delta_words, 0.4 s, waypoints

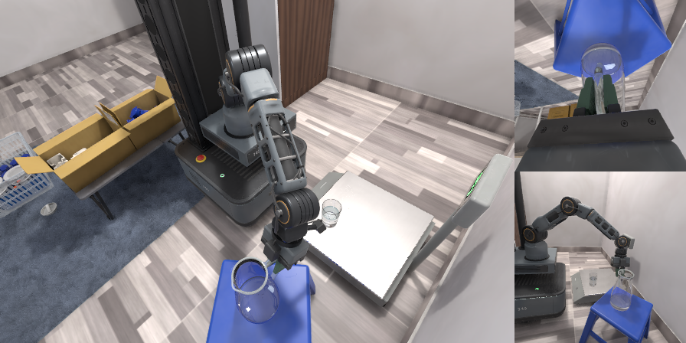R -19 612 242, -26 94 -22, 62 -1 -78, 13. Camera 1044, -8 74 66, 99 11 0

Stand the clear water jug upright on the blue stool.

R down 1 near 2 tipaway 0 open 40
